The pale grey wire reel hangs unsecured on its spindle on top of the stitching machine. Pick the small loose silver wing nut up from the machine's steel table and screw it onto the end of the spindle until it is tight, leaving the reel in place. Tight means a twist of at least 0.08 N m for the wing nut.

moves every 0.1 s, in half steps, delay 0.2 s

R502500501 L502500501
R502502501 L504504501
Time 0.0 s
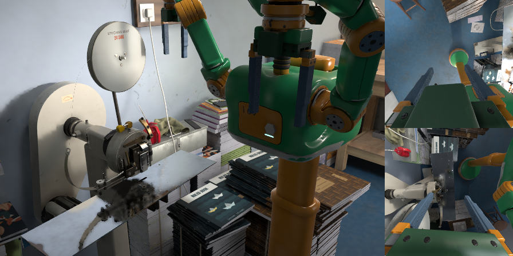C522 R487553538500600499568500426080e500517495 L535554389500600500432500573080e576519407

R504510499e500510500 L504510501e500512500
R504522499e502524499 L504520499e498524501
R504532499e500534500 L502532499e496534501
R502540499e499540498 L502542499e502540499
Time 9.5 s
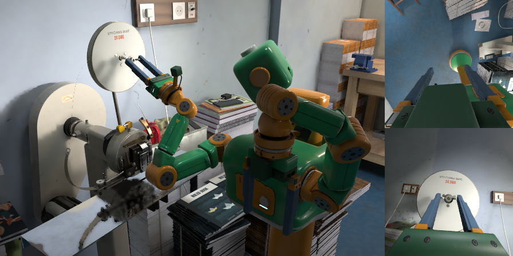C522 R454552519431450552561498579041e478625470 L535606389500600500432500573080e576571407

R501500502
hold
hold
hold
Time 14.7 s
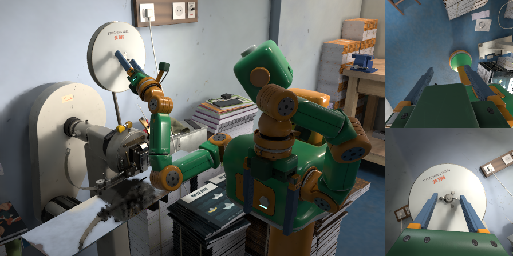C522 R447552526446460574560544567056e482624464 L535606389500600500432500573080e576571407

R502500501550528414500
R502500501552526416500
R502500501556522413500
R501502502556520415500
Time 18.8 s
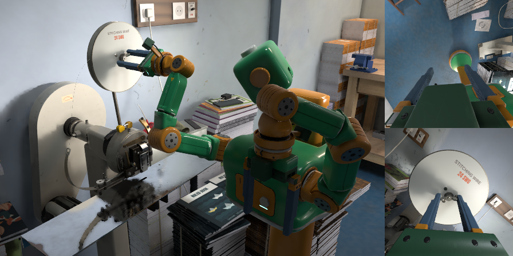C522 R446552526421501561557465574041e483597470 L535606388500600500432500573080e576571407

R505500503412500570500
R502500501412500570500
R502500501412500570500
R502500501412500570500
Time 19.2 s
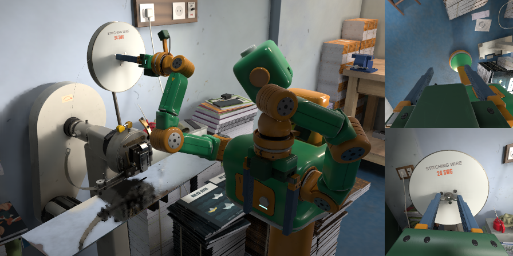C522 R446552526421500561554546570041e484597468 L535606388500600500432500573080e576571407

R502500501412498570500
R502500501412498570500e503500497
R502500501414498569500
R502500501414500569500
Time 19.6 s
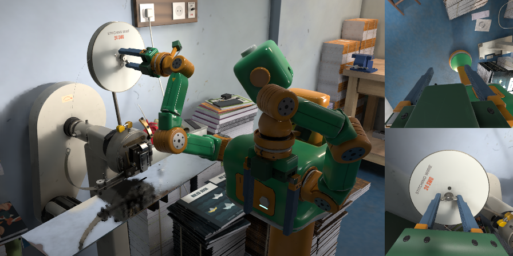C522 R446553526421500561515597519041e486597466 L535606389500600500432500573080e576571407

R502498501424500562500
R502498501456500536500
hold
R502498501499500502500
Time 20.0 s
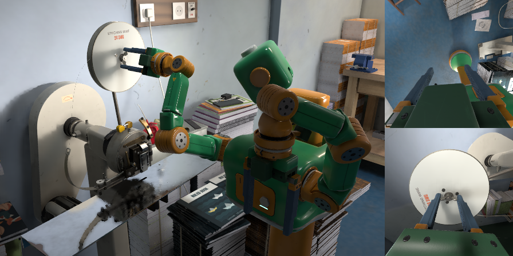C522 R446553526421501561472588462041e488596465 L535606389500600500432500573080e576571407

hold
hold
R502498501501500502515
hold
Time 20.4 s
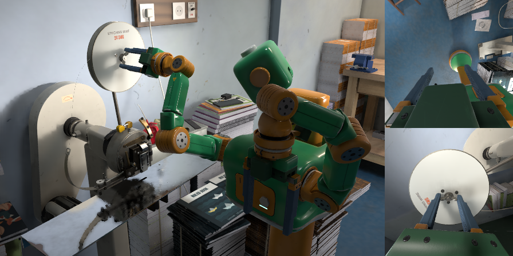C522 R446553526421501561470587460041e488596465 L535606389500600500432500573080e576571407

hold
hold
R502500501512500490500
R502500501542500467500
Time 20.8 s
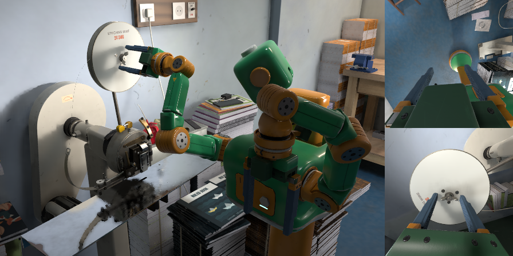C522 R446552526421500561469587460056e487596465 L535606389500600500432500573080e576571407

R504498501572500446500
R504498499583500436500e490504507
R502498499585502433500
R502500501585502433500
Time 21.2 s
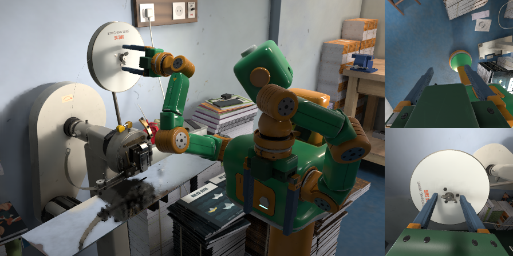C522 R447552526420500561503600504056e486596466 L535606389500600500432500573080e576571407

R502500501585500433500
R502500499585500435500
R502498499583500436500
R502500501585500433500e489504512
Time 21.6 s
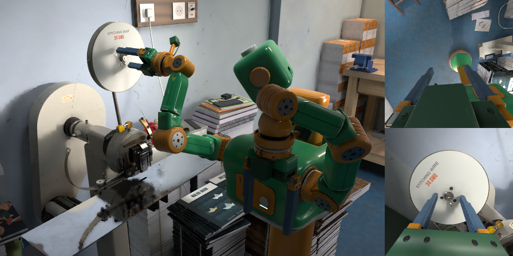C522 R447552526421500561546566560056e485597467 L535606389500600500432500573080e576571407

R504500501585500433500
R504500501583500436500
R502500501585500435500
R502500499585500435500
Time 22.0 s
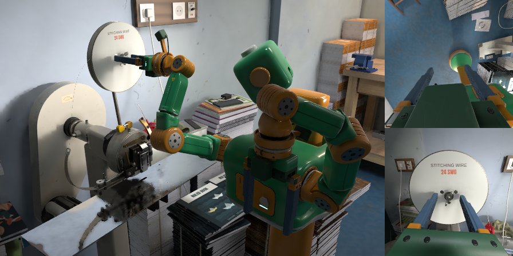C522 R447552526421500561561491579056e483597469 L535606389500600500432500573080e576571407

R502500499585500433500e487504514
R504500501583502434500
R502500501573502443500
R502500501542500467500
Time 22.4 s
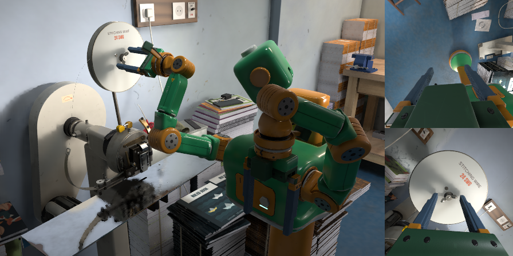C522 R447552526421500561538422550056e481598472 L535606389500600500432500573080e576571407

hold
hold
hold
hold
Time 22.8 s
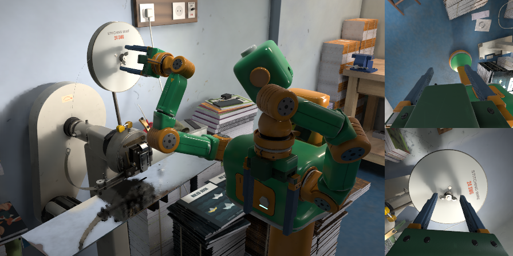C522 R447552526421500561526409534056e480598472 L535606389500600500432500573080e576571407

R502500499500500500460
R502500499500500500460
R502500501500500500460
R502498501500500500490
R502498501499500502490
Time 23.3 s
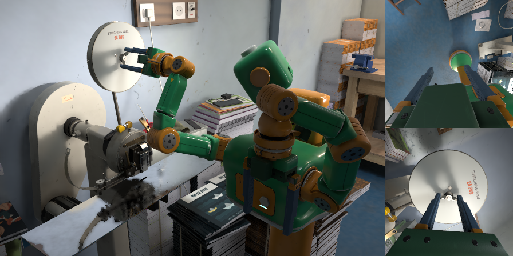C522 R447552525421500561526409534041e480598472 L535606389500600500432500573080e576571407

R502498501475500520490
R502498501441498547500
R502498501422498562500
R502500501417500566500e506500492
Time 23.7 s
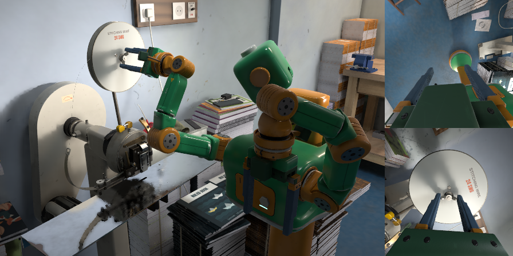C522 R447552525421500561539424552041e481598471 L535606388500600500432500573080e576571407

R502500501417500566500
R502500501417500566500
R502500501417498566500
R502500501415498567500
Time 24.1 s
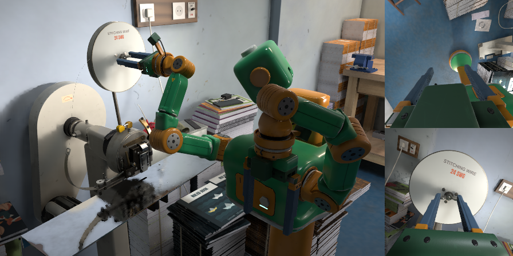C522 R447552526421500561561493579041e483598469 L535606389500600500432500573080e576571407

R502500501415498565500e507498494
R502500501417498564500
R502500501417498566500
R502500501415498567500
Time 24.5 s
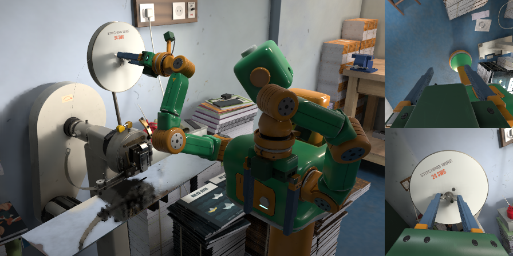C522 R447552526421500561546566559041e485597467 L535606389500600500432500573080e576572407

R502500501415498567500
R502500501417500566500e503502495
R502500501417500566500
R502500501417500566500
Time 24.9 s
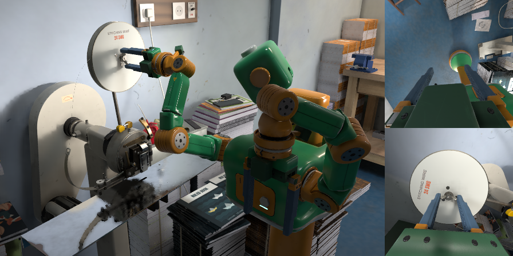C522 R447553526421501561503600503041e487596466 L535606389500600500432500573080e576571407

R502498501441500549500
R502498501477500521500
R502498501495500506500
R502498501501500502500
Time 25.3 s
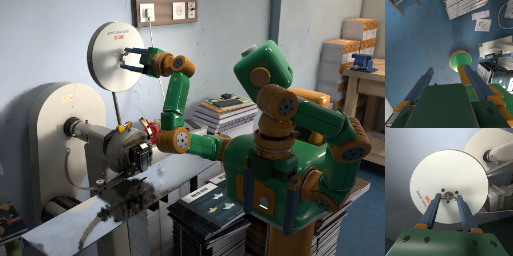C522 R447553526421501561472588462041e488596465 L535606389500600500432500573080e576571407

hold
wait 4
R502498501501500502515
hold
hold
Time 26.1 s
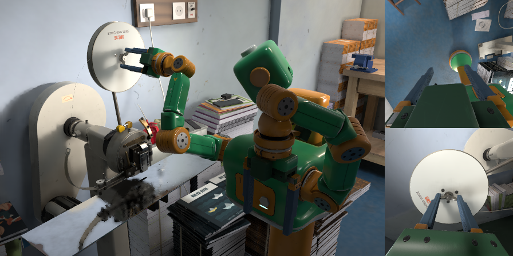C522 R447553526420501561472588462041e488596465 L535606389500600500432500573080e576571407

hold
R502500501510500493500
R502498501540500467500
R502498501570502446500
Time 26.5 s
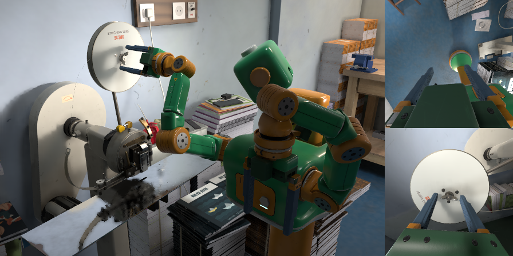C522 R447552526420500561472589463056e488596465 L535606389500600500432500573080e576571407

R502498501582502438500e488508508
R502500501581500436500
R502500501583500434500
R502500501583500436500
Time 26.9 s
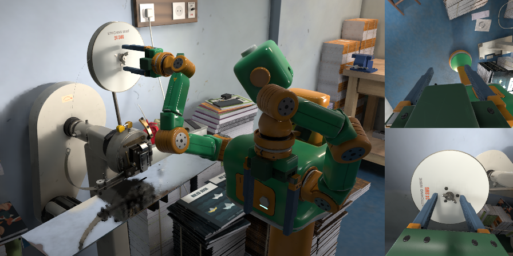C522 R447552526421500561509599512056e486596466 L535606389500600500432500573080e576571407

R502498501581500436500
R502498499581500436500
R502500499583500436500e488506510
R502500499583500436500
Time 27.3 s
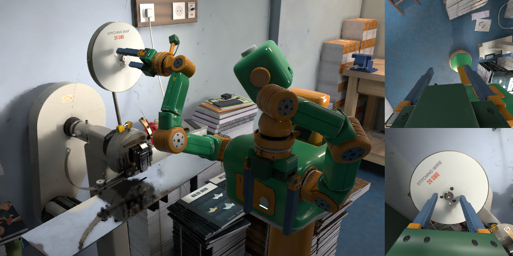C522 R447552526421501561550559564056e485596467 L535606389500600500432500573080e576571407

R502500501583500436500
R502500501581500436500
R502500501581500436500
R502500501583500436500e487504514
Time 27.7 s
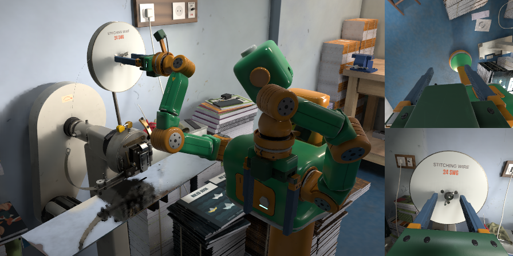C522 R447552525421500561560484578056e483597469 L535606389500600500432500573080e576571407

R502500501581500436500
R502500501571500444500
R502500501541500469500
hold
